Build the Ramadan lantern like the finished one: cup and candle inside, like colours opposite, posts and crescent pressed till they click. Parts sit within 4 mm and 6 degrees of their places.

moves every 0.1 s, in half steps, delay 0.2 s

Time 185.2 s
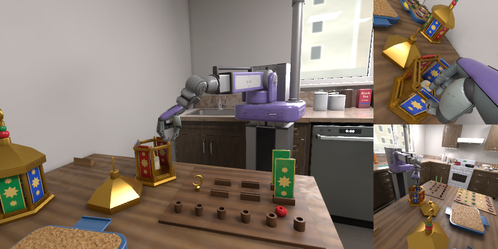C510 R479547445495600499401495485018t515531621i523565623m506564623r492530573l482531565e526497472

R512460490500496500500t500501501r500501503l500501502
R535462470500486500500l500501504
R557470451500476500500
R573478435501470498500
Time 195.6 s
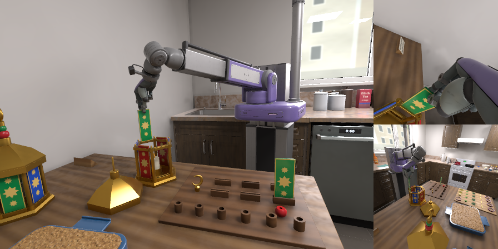C510 R454520456499600502441497580000t515542621i523554621m506553623r492529564l483531556e493474452

R500584504
R500580504
R501564503
R501546503
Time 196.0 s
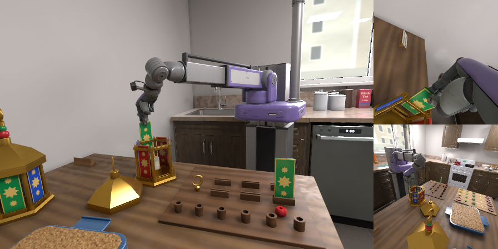C510 R454534456499600502440497580000t515542621i523554621m506553623r492529564l483531556e493486452

R501526503
Rt509547461
hold
hold
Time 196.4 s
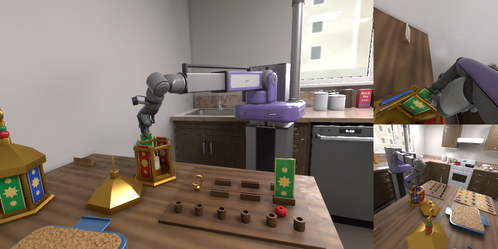C510 R454544456499600502441497580000t515542621i523554621m506553623r492529564l483531556e493495452

hold
R502498501497500501500
R502498501497500503500
R504506501
R501512503
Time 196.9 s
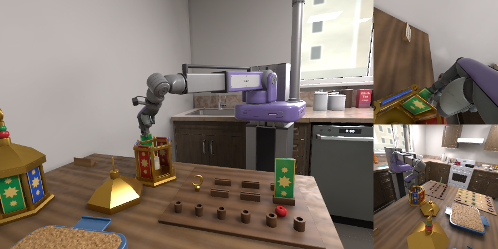C510 R454545456498600501441498580000t515542621i523554621m506553623r492529564l483531556e493495452

R501512503
hold
hold
hold
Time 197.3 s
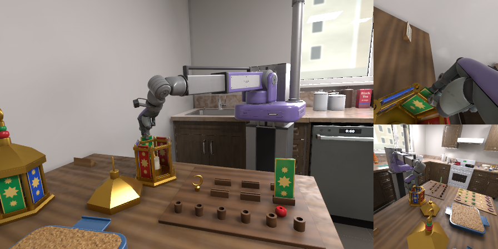C510 R454547456497600501441498580000t515542621i523554621m506553623r492529564l483531556e494497453

Rt504528485i497486494m499484491r500500499
Rt500499500i500499500m500499500r500500501l499500500
Ri501500500m501501500r499500500l499500500
Ri501500500m501501499r500500499l501500500
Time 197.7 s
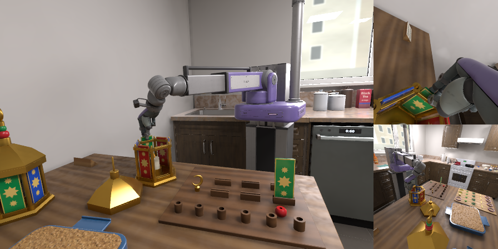C510 R454547456497600501441498580000t514541622i521555621m505554623r492529564l483531556e494497453

Rt500501499i500501500m500501499r500500499l501500500
Rt500500499
Rt500496499i500505501m500504500r500500501l500500501
Rt501491499i501509501m500508500r500501507l500499505
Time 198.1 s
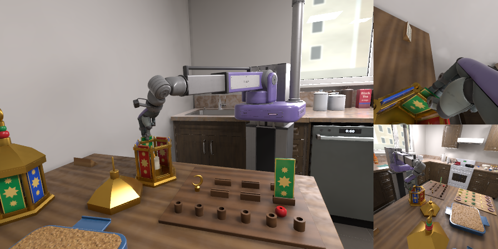C510 R454547456497600501441498580002t514539622i523556622m506556623r492529564l483531556e494497453

Rt501493500r500501506l500500509
Rt500497500i501503500m500503500l500501510
R502488501t500500501r499502507l500502508
R503470499i500499500r499501506l500501506
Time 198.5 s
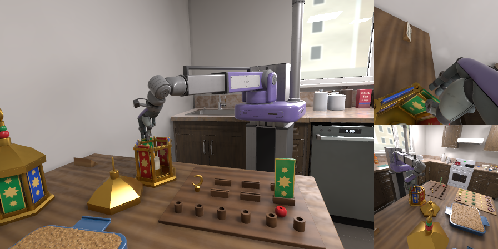C510 R454547456497600501441498580017t515531621i523564623m506563623r492530570l482531563e494497453

R519460490500490500500i500499500r499501503
R544462474500474500500r500500502l500501502
R572470456500460500500
R589478444500450500500r500500501
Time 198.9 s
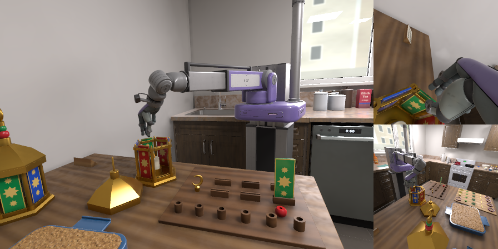C510 R456542455497600501437498578016t515532622i524563623m506563623r491531577l482532569e495493452

R598486438500444500500l501500501
R598490436499442497500
R599492434499442497500
R599494434498442499500
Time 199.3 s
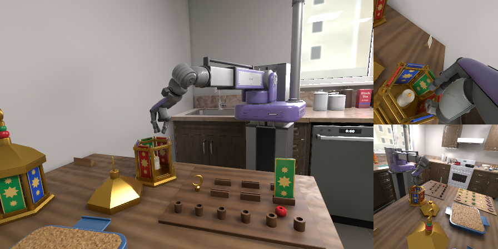C510 R473538444497600500415497552016t515532622i524563623m506563623r491531578l482532570e514490451

R600496437498442499500
R600498437499442497500
R598500436501442498500
R599500434499442497500
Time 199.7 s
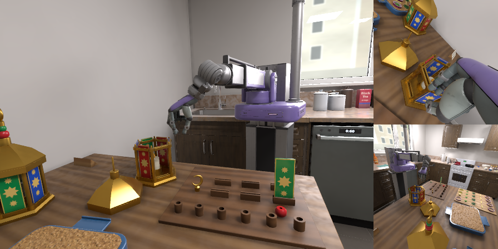C510 R493537431498600500401498515016t515532622i524563623m506563623r491531579l482532570e534489451

R601500435499442497500
R601502435499442497500
R599504434498442499500
R599504434499442497500
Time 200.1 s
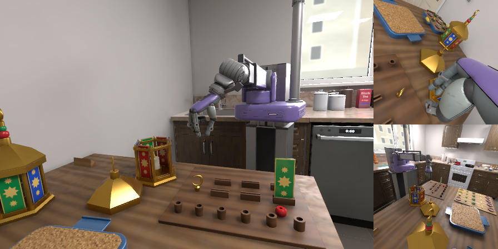C510 R513537418499600500403499477016t515532622i524563623m506563623r491531579l482532570e549489451

R599504434499442497500
R599504434501442498500
R599506434499442497500
R597506434499442497500
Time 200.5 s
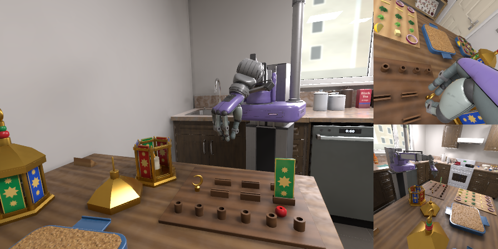C510 R532538405499600500419499441016t515532622i524563623m506563623r491531579l482532570e561489448

R595508435499442497500
R597510436501442498500
R585514444499450497500
R563516457499462497500
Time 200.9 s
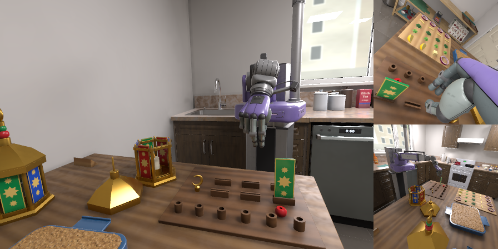C510 R552540392499600500448500415016t515532622i524563623m506563623r491531579l482532570e570490442

R539512474499476497500
R517506489
hold
hold
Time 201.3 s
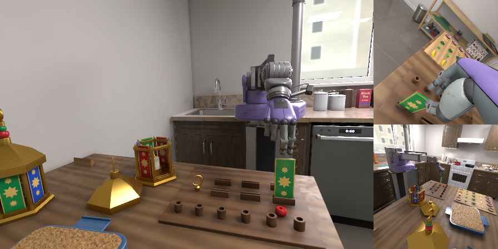C510 R564543384499600500469500405016t515532622i524563623m506563623r491531579l482532570e574493436

hold
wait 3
R497498503
hold
hold
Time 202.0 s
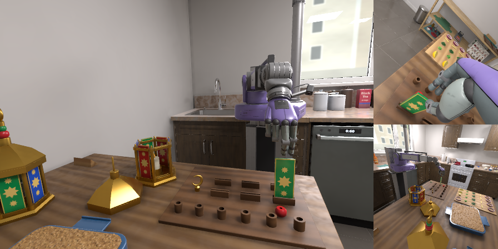C510 R564543384500600500469500405016t515532622i524563623m506563623r491531579l482532570e574493436

hold
R499516502
R499532502
R499536502
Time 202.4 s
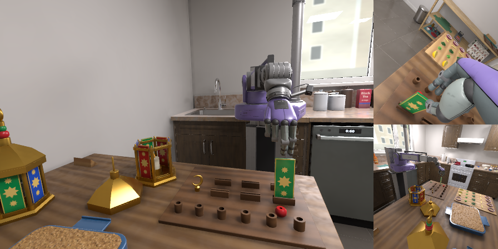C510 R563543384500600500469500405016t515532622i524563623m506563623r491531579l482532570e574493436

R501528503t500502500m500499500
R501516503t500505500i500497500m500496500
Rt500505500m500496500
Rt500505500i500497500m500495500
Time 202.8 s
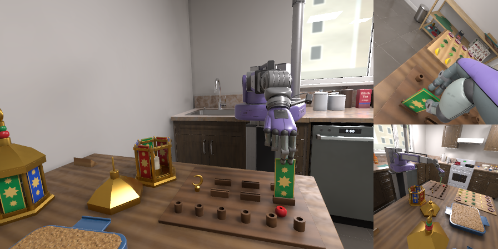C510 R564550384500600500469500405015t515533622i524563623m506562623r491531579l482532570e574498436

Rt500504500i500497499m500495500
Rt500504500i500496499m500495500
Rt500504500i500498500m500495500
Rt500499500i500501501m500501500
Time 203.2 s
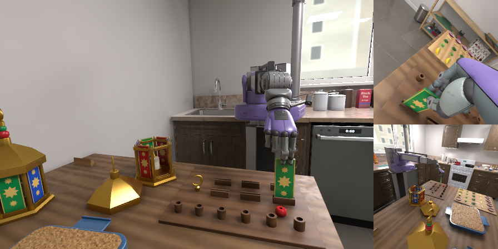C510 R564550384500600500469500405004t515538622i524558622m506556623r491531579l482532570e574499436

Rt500499499m500501499
Ri500497499
Ri500495499
hold
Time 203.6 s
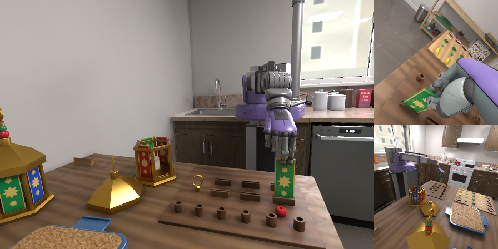C510 R564550384500600500469500405004t515538622i524558622m506556623r491531579l482532570e574499436

Ri500497499
Rt501511496i499497499m500496498r500500499
Rt505531483i496487495m499485492r500499496l501500497
Rt508545467i494477489m498477485l501499496
